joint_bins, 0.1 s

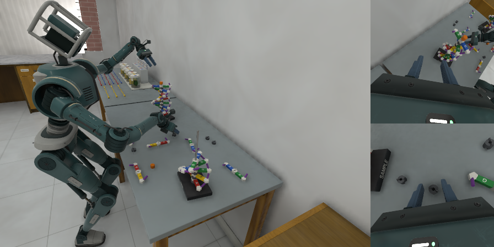R joints 62 33 -79 92 -130 42 23, 579 -39 816, 54 48 -69, 67 -74 1, 44. L joints 60 75 -20 92 -77 89 -23, 479 413 1131, 55 -46 -70, -64 -77 0, 44. Torso joints 337. Base. Camera 412 -1098 1429, 19 87 -46, 98 -20 4

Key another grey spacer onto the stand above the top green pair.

126 127 128 126 126 126 128 35 128 128 128 128 128 128 128 103 128 128 128 128
